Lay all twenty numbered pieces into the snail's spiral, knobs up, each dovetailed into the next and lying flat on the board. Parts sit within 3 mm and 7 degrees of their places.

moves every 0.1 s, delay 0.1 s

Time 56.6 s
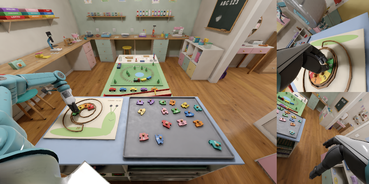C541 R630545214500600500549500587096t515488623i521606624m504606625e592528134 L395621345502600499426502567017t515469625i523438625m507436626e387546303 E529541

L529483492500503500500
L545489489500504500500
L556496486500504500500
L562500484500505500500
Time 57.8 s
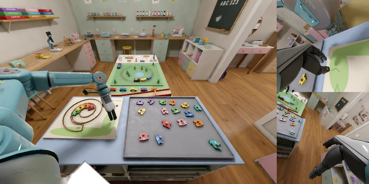C541 R629545214500600500549500587096t515488623i521606624m504606625e592528134 L466615328500600500442501581023t515472625i523435625m507434625e398545314 E529541

L565500483500505500500
L565501483500505499500
L565500484500505499500e553503524
L564500484500505499500e556503520
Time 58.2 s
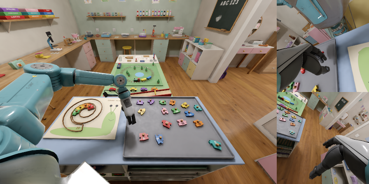C541 R629545214500600500549500587096t515488623i521606624m504606625e592528134 L493615321500600499448500585023t515473625i523435625m507434625e418547325 E529541

L564500484500505499500e560502516
L564501484500505499500e562504511
L565500484500505500500e564504505
L564500484500506500500e565505499
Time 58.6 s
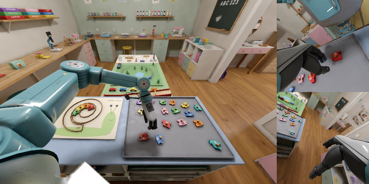C541 R630545214500600500549500587096t515488623i521606624m504606625e592528134 L516616315500600499454501589023t515473625i523435625m507434625e438547330 E529541

L564500483501506499500e565506493
L562500484501505499500e563506488
L559500486501504499500e561506483
L552500488500504499500e554506479
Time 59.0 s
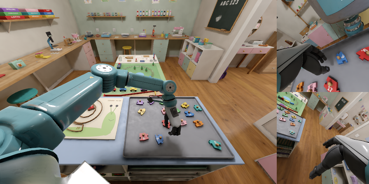C541 R630545214500600500549500587096t515488623i521606624m504606625e592528134 L545616307500600499461500592023t515473625i523435625m507434625e471550325 E529541

L543500489500504499500
L531501492
L520503495501501500500
L510502499501501500500
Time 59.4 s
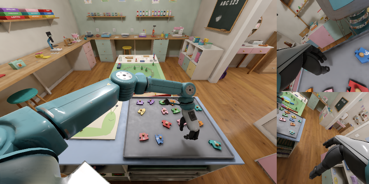C541 R630545214500600500549500587096t515488623i521606624m504606625e592528134 L559616304500600499465501594023t515472625i523435625m507434625e487553317 E529541

L503501500
hold
hold
B501496500
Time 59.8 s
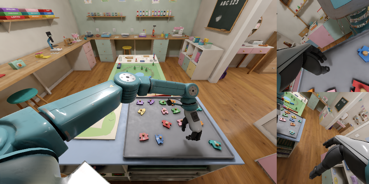C541 R630545214500600500549500587096t515488623i521606624m504606625e592528134 L560616304500600500466500594023t515473625i523435625m507434625e488553317 E529541

B504485500
B508470500
B511457499
B513449499
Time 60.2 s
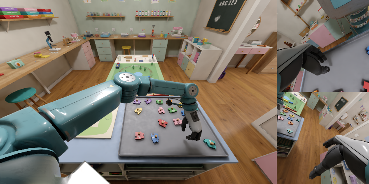C541 R630545214500600500549500587096t515488623i521606624m504606625e590528134 L560616304500600500466500594023t515473625i523435625m507434625e486553317 E529541

B514447500
L500500500 B514449500
B512457500
B508469500
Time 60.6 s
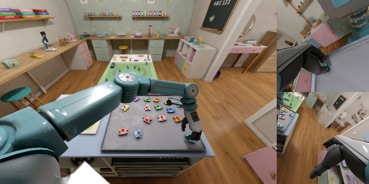C541 R629545214500600500549500587096t515488623i521606624m504606625e591528134 L560617304500600500466500594023t515472625i523435625m507434625e487553317 E529541

B504484500
hold
hold
hold
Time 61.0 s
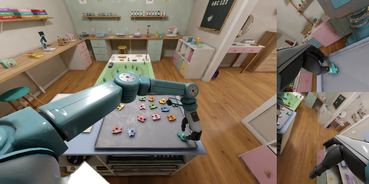C541 R630545214500600500549500587096t515488623i521606624m504606625e592528134 L560616304500600500466500594023t515473625i523435625m507434625e488553317 E529541

hold
hold
hold
L500502500t500497499
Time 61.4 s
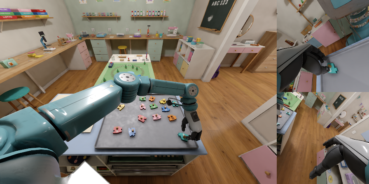C541 R630545214500600500549500587096t515488623i521606624m504606625e592528134 L560616304500600500466500594023t515473625i523435625m507434625e488553317 E529541

L501512499t500493499i501505500m500505500
L502521498
L502521499i500505500m500505500
L501515500t500497500i500505500m500505500
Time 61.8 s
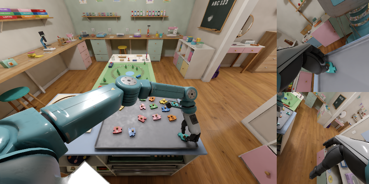C541 R630545214500600500549500587096t515488623i521606624m504606625e592528134 L561622303500600500466500594013t515467624i524439625m507438625e489556315 E529541

L500508500t500497500i500505500m500505500
Li500505500m500505500
Lt500497500i500506500m500505500
Lt500501500i500506500m500500499
